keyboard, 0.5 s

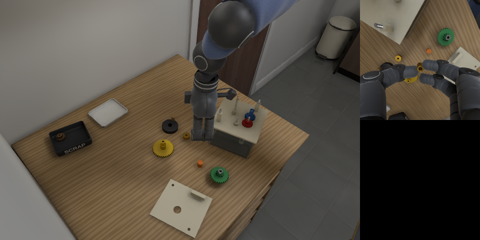R 74 612 509, -1 100 0, 7 0 -100, 4, tips 0 -15 159, 15 13 160, -15 10 159. Base. Camera 754, 2 74 67, 100 -3 0

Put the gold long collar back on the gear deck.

> d92 r46 w36 x3
